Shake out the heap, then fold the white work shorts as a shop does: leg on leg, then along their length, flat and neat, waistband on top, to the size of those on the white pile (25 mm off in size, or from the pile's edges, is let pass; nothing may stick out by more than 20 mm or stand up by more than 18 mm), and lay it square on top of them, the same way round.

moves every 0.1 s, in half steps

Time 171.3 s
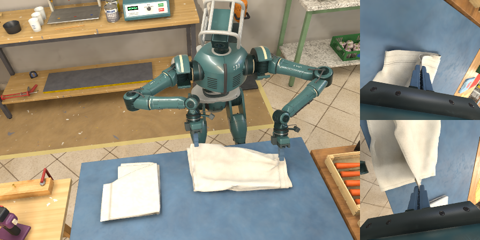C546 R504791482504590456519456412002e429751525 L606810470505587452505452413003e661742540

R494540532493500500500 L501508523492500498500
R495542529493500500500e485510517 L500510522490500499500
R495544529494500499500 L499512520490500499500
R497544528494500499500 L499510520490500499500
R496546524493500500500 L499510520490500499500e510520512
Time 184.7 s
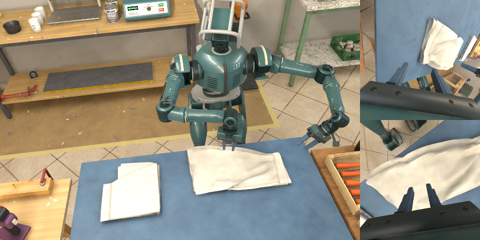C546 R544800481500600500597500476037e471749501 L632803482436577494424436492060e673754560

R536524508500500500506
R539528508
R538530507500502500506
R532530506
R528532506500500500505
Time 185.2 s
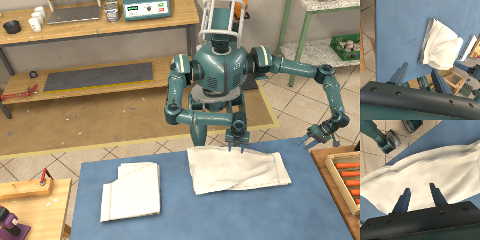C546 R553807483500600500597500475049e479752500 L632803482436577494424436492060e673754560

R522534505
R518534503500500500506
R511536502
R507536500
R504538500
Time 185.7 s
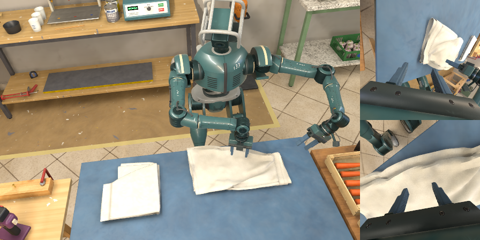C546 R557817484500600500597500475060e484757500 L632803482436577494424436492060e673754560

R501538502
R500530500
R499520498
R500510500
hold
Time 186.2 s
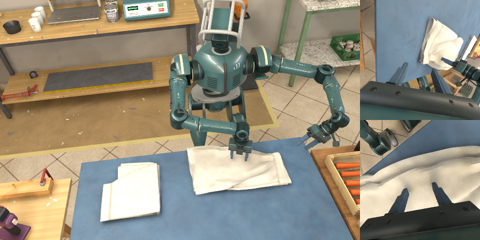C546 R558824484500600500597500475060e484761501 L632803482436577494424436492060e673754560

hold
hold
hold
hold
R499498498
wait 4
R502502499
hold
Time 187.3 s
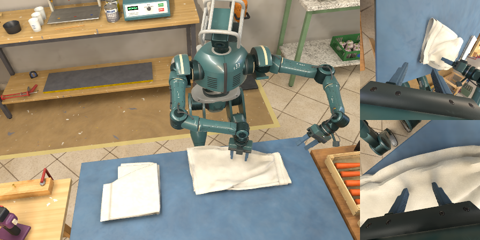C546 R558824484500600500597500475060e484761501 L632803482436577494424436492060e673754560

R500504500
hold
hold
R498502501
R498504504
